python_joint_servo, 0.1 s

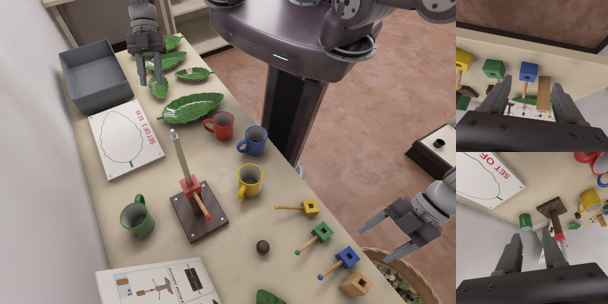R joints 33 29 24 133 -73 -46 -6, 367 -205 236, 50 50 -71, -70 71 1, 35. L joints 71 65 14 96 -98 -37 9, 307 490 78, 57 -20 -80, 34 94 0, 66. Torso joints 856. Base. Camera 644 333 694, -42 -38 -82, -65 76 -2
right.servo_j([0.582, 0.500, 0.418, 2.316, -1.279, -0.807, -0.109])
right.gripper.move(0.035)
left.servo_j([1.236, 1.130, 0.244, 1.673, -1.706, -0.652, 0.150])
left.gripper.move(0.066)
torso.move(0.856)
base.move(0.000, 0.000, 0.000)

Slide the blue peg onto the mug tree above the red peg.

left.servo_j([1.232, 1.125, 0.250, 1.678, -1.693, -0.651, 0.140])
